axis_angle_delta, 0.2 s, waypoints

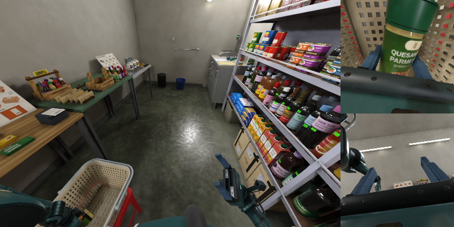R 358 -116 906, 12 65 75, 99 -17 -1, 100. L 174 481 524, 0 0 -100, 27 96 0, 65. Base. Head 10 35. Camera 116 16 1299, 81 14 -57, 17 -98 0

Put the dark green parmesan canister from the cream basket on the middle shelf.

right position: 0.0 0.0 0.0
left position: -0.1 -0.1 3.5; rotation: -0.80 0.45 -0.40 0.2; gripper: 5.6
base: 0.0 0.0 0.0
